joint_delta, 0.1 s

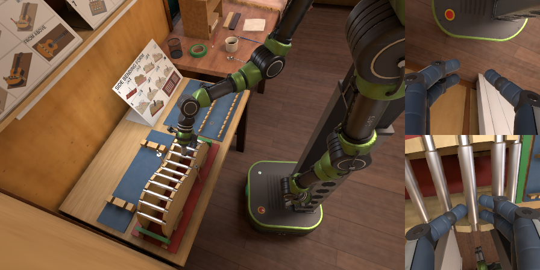R joints -31 20 68 27 -62 131, 530 91 964, -2 -6 -100, -30 -95 6, 16, tips 0 -16 144, 12 16 146, -12 17 146. L joints -3 -17 40 2 -63 1, 34 221 660, 0 0 -100, -100 0 0, 34, tips 0 26 146, 12 -25 147, -12 -25 147. Torso joints 841. Base. Camera 336 603 1846, 14 -55 -83, -99 -9 -10

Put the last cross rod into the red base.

R500500501500500500502t500499500i500501500m500502500 L500500501500500500501t500500500i500500500m500500500 B500500500
